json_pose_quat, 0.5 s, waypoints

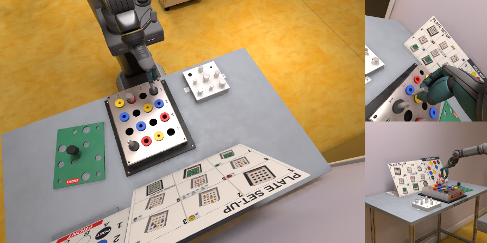R 557 22 173, 0 0 -100, 100 0 0, 8, tips 13 27 104, 18 48 105, 3 46 105. Base. Camera 925 -18 660, -35 13 -93, 39 92 -1
{"arm": {"position": [0.557, 0.022, 0.173], "rotation": [0.002, -0.707, -0.708, -0.001], "gripper": 0.008, "thumb": [0.013, 0.027, 0.104], "index": [0.018, 0.048, 0.105], "middle": [0.003, 0.046, 0.105]}, "base": [0.000, 0.000, 0.000]}

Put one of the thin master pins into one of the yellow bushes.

{"arm": {"position": [0.540, -0.114, 0.134], "rotation": [0.000, -0.796, -0.605, 0.001], "gripper": 0.000, "thumb": [0.013, 0.031, 0.103], "index": [0.017, 0.044, 0.104], "middle": [0.003, 0.046, 0.104]}}
